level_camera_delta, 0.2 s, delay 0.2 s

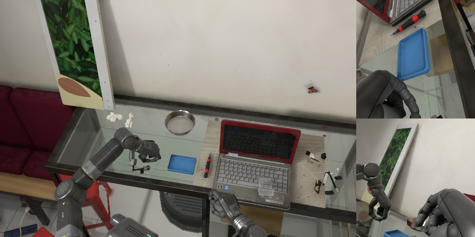R 62 1290 719, -62 57 53, -12 -74 66, 6, tips 17 32 106, 18 62 107, 7 44 75, -10 40 66, -21 39 60. L -187 1391 983, -11 99 10, -97 -9 -20, 0, tips 17 -39 106, 19 -51 107, 6 -43 68, -10 -41 61, -21 -40 55. Camera 1422, -3 75 66, 100 5 0

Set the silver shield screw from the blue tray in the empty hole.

R499500500500500500499t500500500i500500500m500500500r500500500l501500499 L469514503501505503500t500499499i500502499m500500501r500500500l500500500
